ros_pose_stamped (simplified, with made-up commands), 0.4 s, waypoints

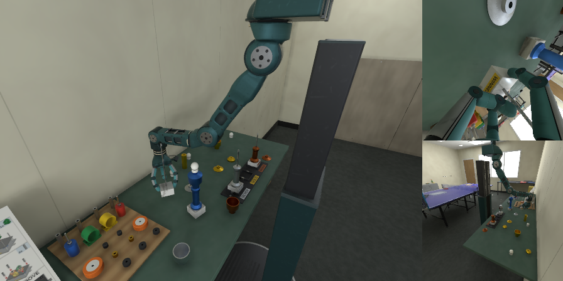R 435 133 64, -49 39 -78, -61 48 63, 57, tips 0 30 106, 35 20 156, -34 20 156. Base. Camera -127 648 697, 46 -75 -47, -85 -52 1
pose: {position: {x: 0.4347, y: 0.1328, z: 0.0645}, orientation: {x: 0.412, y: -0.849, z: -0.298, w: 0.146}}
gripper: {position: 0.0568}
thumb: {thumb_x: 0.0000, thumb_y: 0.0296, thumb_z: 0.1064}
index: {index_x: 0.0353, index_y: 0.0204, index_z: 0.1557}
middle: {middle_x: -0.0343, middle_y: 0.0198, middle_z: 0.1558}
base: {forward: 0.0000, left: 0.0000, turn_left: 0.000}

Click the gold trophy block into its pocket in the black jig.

pose: {position: {x: 0.4788, y: 0.0424, z: 0.1340}, orientation: {x: 0.198, y: -0.922, z: -0.323, w: 0.073}}
gripper: {position: 0.0417}
thumb: {thumb_x: 0.0000, thumb_y: 0.0298, thumb_z: 0.1062}
index: {index_x: 0.0245, index_y: 0.0135, index_z: 0.1534}
middle: {middle_x: -0.0232, middle_y: 0.0133, middle_z: 0.1534}
base: {forward: -0.0002, left: 0.0000, turn_left: 0.000}
